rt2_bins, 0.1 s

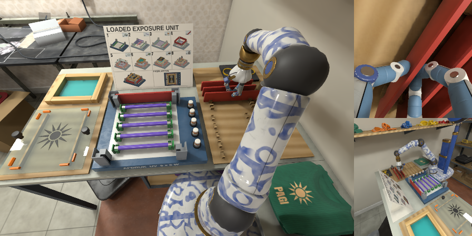R 532 -170 58, -1 3 -100, 100 0 -1, 3, tips 0 -12 144, 4 7 142, -5 7 142. Base. Head -5 53. Camera 14 145 579, 60 -5 -80, -9 -100 0

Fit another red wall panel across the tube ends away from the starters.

0 128 128 141 128 128 128 166 128 128 128 128 128 128 128 128 128 128 128 128 128 128
